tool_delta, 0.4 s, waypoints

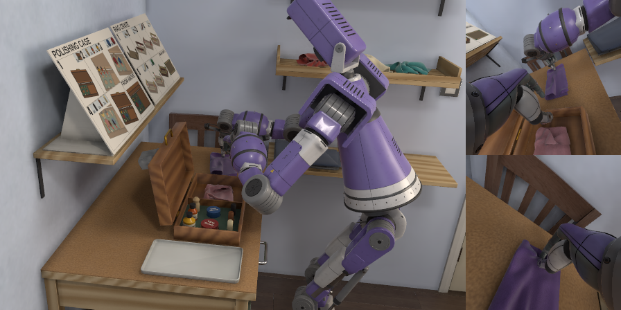R -2 812 1900, 0 100 -3, 10 3 99, 0, tips 15 39 123, 17 54 123, 7 45 63, -10 43 56. L 38 694 1574, -7 98 19, 32 20 -93, 24, tips 15 -20 124, 15 -74 126, 6 -44 74, -10 -40 66. Base. Camera 826, 2 39 92, 100 -5 0

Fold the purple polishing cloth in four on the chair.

R499500500500499500511t500488501i499512502m500499507r500497509 L500500500500500500499t500500500i500500500m500500499r500499499 B500500500
